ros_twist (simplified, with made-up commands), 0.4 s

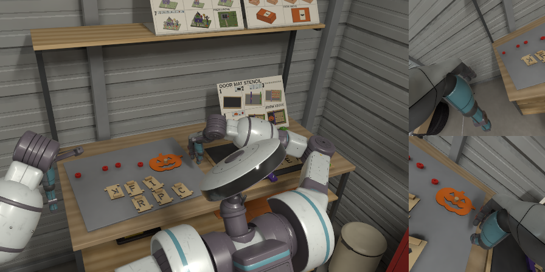R 732 -157 82, -1 0 -100, 100 2 -1, 23, tips 21 37 153, 30 80 154, 5 80 154. L 455 476 303, 0 1 -100, -97 -26 0, 119, tips 21 14 152, 30 -130 154, 6 -130 154. Base. Camera -449 439 1021, 75 -40 -53, -44 -90 6

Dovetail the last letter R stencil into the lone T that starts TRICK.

right_twist: {linear: {x: -0.063, y: 0.222, z: -0.001}, angular: {x: 0.00, y: -0.01, z: 0.02}}
right_gripper: {position: 0.023}
right_thumb: {thumb_x: 0.000, thumb_y: 0.000, thumb_z: 0.000}
right_index: {index_x: 0.000, index_y: 0.000, index_z: 0.000}
right_middle: {middle_x: 0.000, middle_y: 0.000, middle_z: 0.000}
left_twist: {linear: {x: 0.000, y: 0.000, z: 0.000}, angular: {x: 0.00, y: 0.00, z: 0.00}}
left_gripper: {position: 0.119}
left_thumb: {thumb_x: 0.000, thumb_y: 0.000, thumb_z: 0.000}
left_index: {index_x: 0.000, index_y: 0.000, index_z: 0.000}
left_middle: {middle_x: 0.000, middle_y: 0.000, middle_z: 0.000}
cmd_vel: {linear: {x: 0.000, y: 0.000}, angular: {z: 0.000}}
